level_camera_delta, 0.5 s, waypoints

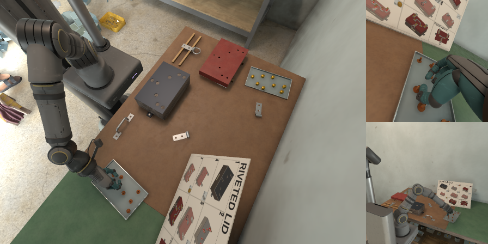R -251 677 23, 28 96 4, 54 -12 -83, 6, tips 14 26 91, 15 53 92, 5 37 63. Base. Camera 702, -1 94 35, 100 1 0

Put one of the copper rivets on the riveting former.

R501515504500502500499t500501499i500500500m499500500 B500500500
